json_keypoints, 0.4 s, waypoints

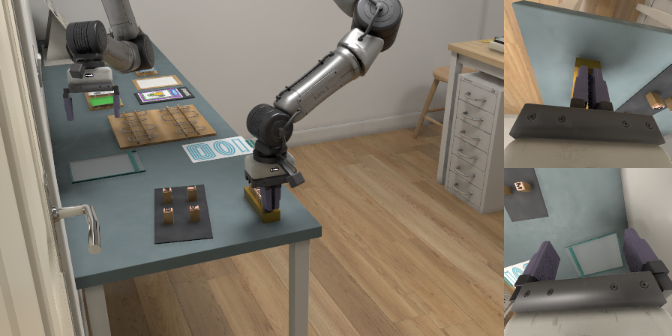R 313 -157 191, 30 8 -95, 33 -94 2, 94. L 429 267 49, -1 -1 -100, 45 -89 0, 6. Base. Camera 1545 415 650, -89 -15 -42, -15 99 -2
{"right": {"points": [276.9, -166.7, 304.8, 294.2, -102.9, 189.6, 332.4, -210.3, 192.3]}, "left": {"points": [430.3, 267.3, 168.7, 434.6, 255.0, 48.7, 422.8, 278.1, 48.7]}, "base": [0.0, 0.0, 0.000]}

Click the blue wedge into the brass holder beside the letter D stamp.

{"right": {"points": [276.6, -168.3, 305.4, 293.9, -104.6, 190.1, 332.1, -212.0, 192.9]}, "left": {"points": [427.7, 266.1, 156.1, 433.5, 253.9, 36.1, 420.8, 278.8, 36.2]}, "base": [0.2, 0.1, 0.000]}
